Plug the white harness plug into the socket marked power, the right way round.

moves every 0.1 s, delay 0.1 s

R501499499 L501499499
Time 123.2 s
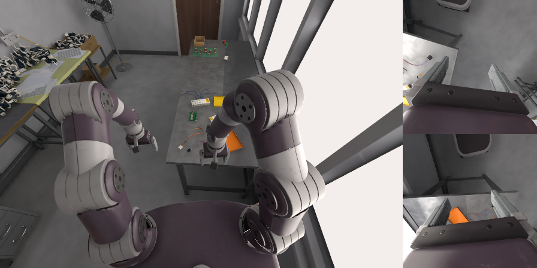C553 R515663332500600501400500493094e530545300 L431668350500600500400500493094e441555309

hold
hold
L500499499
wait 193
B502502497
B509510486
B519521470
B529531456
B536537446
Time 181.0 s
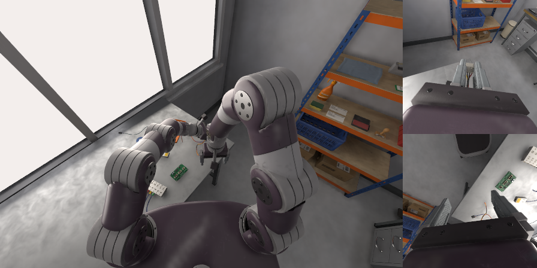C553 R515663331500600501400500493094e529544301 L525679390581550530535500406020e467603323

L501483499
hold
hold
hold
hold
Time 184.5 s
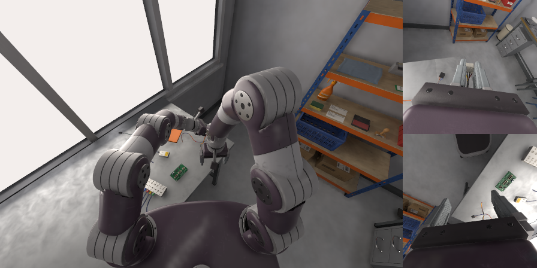C553 R515663331500600501400500493094e529544301 L520672386579557525543479412020e465592322

L486501487482493502500
L486501487483492502500
L485501486483492502500
L485501486483492503500
L485502485483492503500
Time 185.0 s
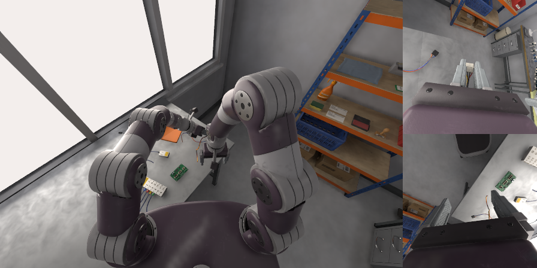C553 R515663331500600501400500493094e529544301 L512673380574565516555454430020e462586323

L485502485483491503500
L485502485484491503500
L485501485484491504500
L485501484484491504500
L486502484484490504500
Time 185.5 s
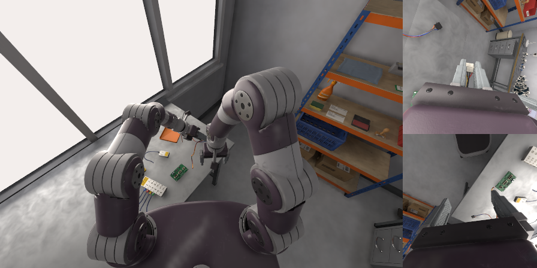C553 R515663331500600501400500493094e529544301 L504675373569572508568440457020e460581322

L485502484484490504500
L485502483485490504500
L485501483485490505500
L485501482485490505500
L485502482485490505500
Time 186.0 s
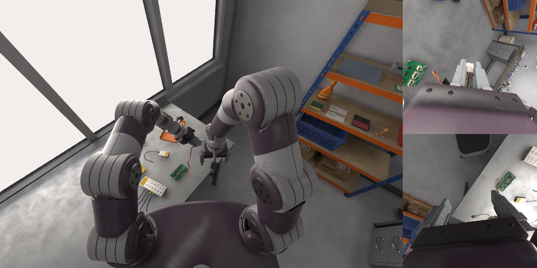C553 R515663331500600501400500493094e529544301 L497676365564577500576437486020e457577321

L485502482485490506500
L484502482485489506500
L484502482486489506500
L485502482486489507500
L485501481486489507500
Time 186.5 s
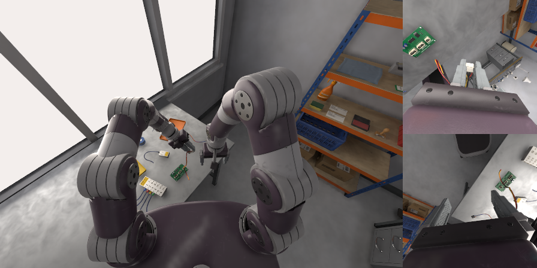C553 R515663332500600501400500493094e529544301 L487677355556582490582446521020e454574321

L485501481487489507500
L485502480487489508500
L485502480487489508500
L484503480487489508500
L484504481487489508500
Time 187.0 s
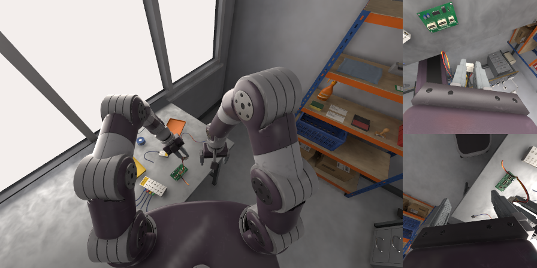C553 R515663332500600501400500493094e529544301 L479679346549585480580466550020e452571320

L483506482487488509500
L482510484488489509500
L480521487489490508500
L478532493491491507500
L479542501494494505500
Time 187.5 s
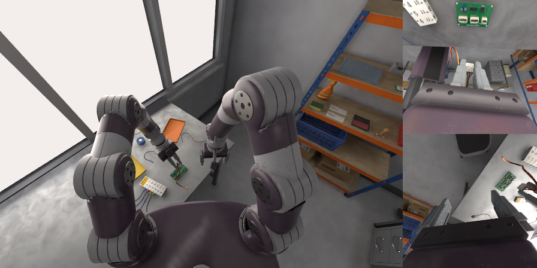C553 R515663332500600501400500493094e529544301 L469684337542586471570491571020e448574322

L482545507497497503500
L488539508
L493532505
L497524503
L499517501
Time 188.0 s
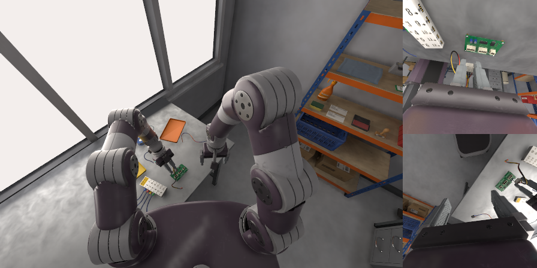C553 R515663331500600501400500493094e529544300 L461705339540586467566499576020e443593329

L499508500
L500502500
hold
hold
hold
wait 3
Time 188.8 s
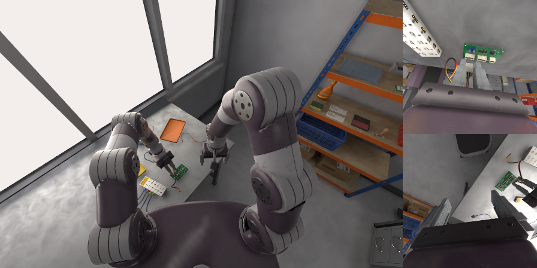C553 R515663331500600501400500493094e529544301 L461710340539586468566498576020e442598330

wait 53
L502503496500498500500
L503507494500497500500
L503509495500497500500
L502507498
L501505499
L500503499
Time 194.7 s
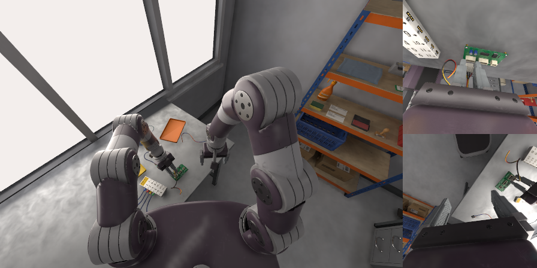C553 R515663332500600501400500493094e529544301 L462714339541586469563499578020e442600330

hold
hold
hold
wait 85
L501500499501500501500
L502500499
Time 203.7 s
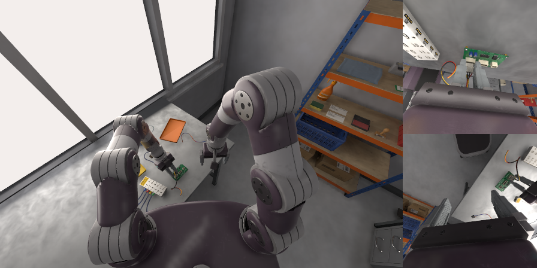C553 R515663331500600501400500493094e529544301 L462715339541586469563499578020e442601330

L502501499
L501502499
L500502500
L500502500
L500503500
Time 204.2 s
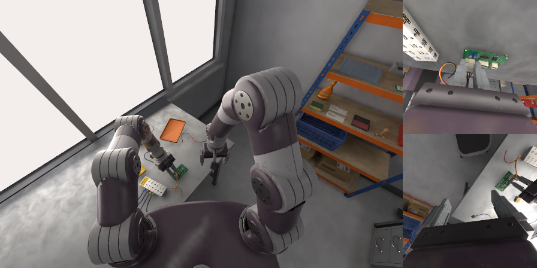C553 R515663332500600501400500493094e529544301 L462716339540586469563499578020e443602330

L500503500
L500503500
hold
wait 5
L501504500
L501507500
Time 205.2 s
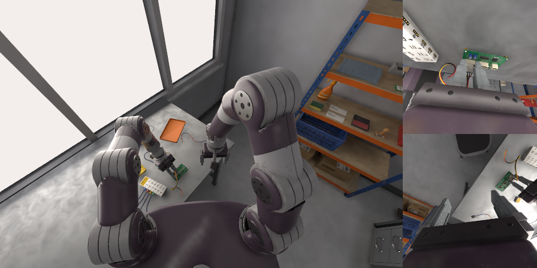C553 R515663332500600501400500493094e529544301 L462716339541586469563499578020e442603331

L500509500
L500510500
L500511500
L500510500
L500509500
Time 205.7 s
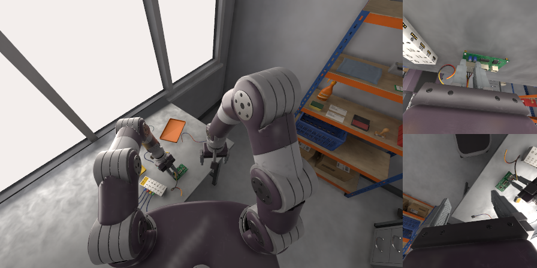C553 R515663332500600501400500493094e529544302 L462718339541585468563499578020e442605331

hold
L500507500
L500504500
L500502500
L501500500
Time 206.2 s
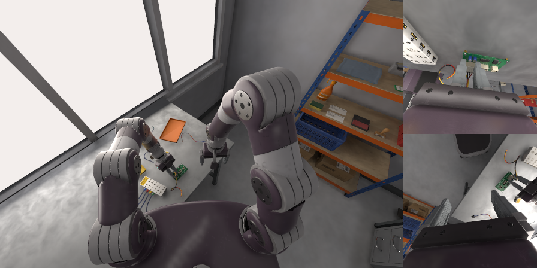C553 R515663332500600501400500493094e529544302 L462718339541586468563499578020e442605331

L501499500
L501498500
hold
hold
hold
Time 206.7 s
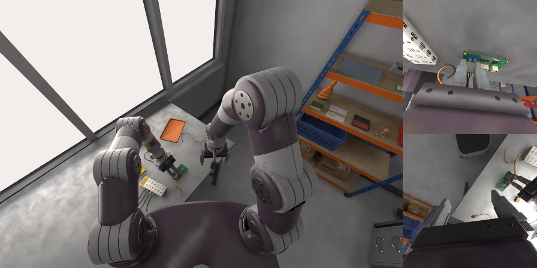C553 R515662332500600501400500493094e529544301 L462718339540586469563499578020e443604330

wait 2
L500498500500500500511
L500499500
hold
L501499499
L500495499
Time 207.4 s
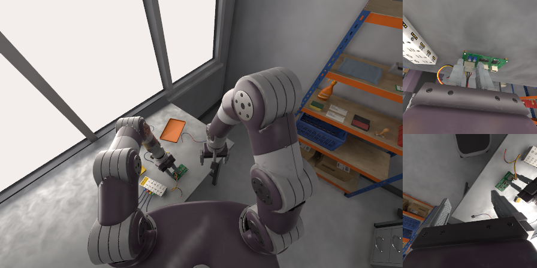C553 R515663331500600501400500493094e529544301 L462718339540586469563499578031e443604330

L499490500500500500517
L497485501
L496479503501500500515
L494471504
L493463506500500500516
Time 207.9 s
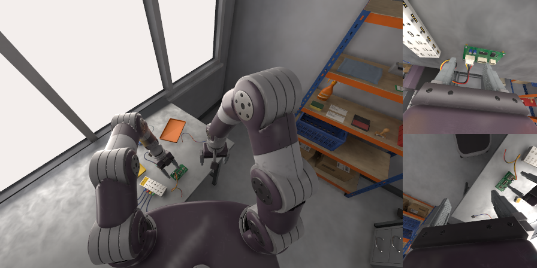C553 R515663331500600501400500493094e529544301 L461712339540587470563498578063e442598330

L493463505
L494468504499500500515
L495475503
L497481502
L499490500
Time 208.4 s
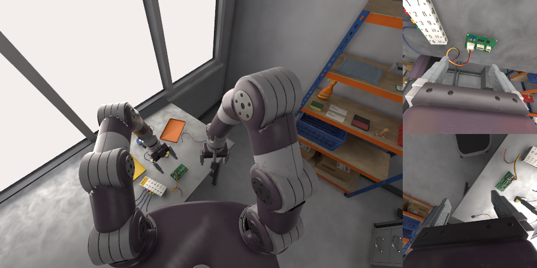C553 R515663332500600501400500493094e529544301 L457694343540587470563498578094e440584326

L500496499
hold
hold
hold
hold
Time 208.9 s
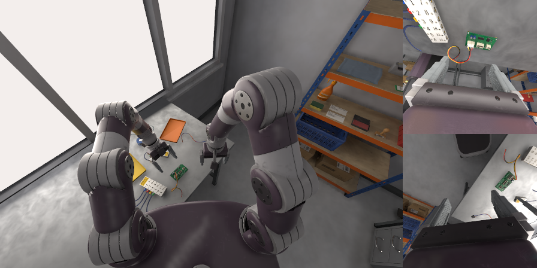C553 R515663332500600501400500493094e529544301 L457692343540587470563499578094e440583326

L501500499
hold
hold
hold
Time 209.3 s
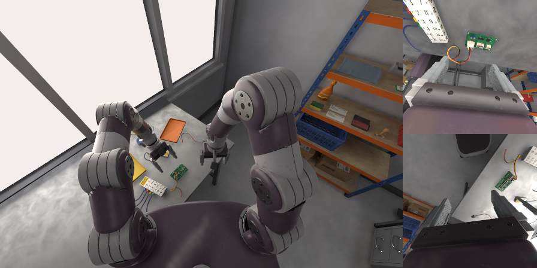C553 R515663332500600501400500493094e529544301 L457692343540587470563499578094e440583326

hold
hold
hold
hold
hold
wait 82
done
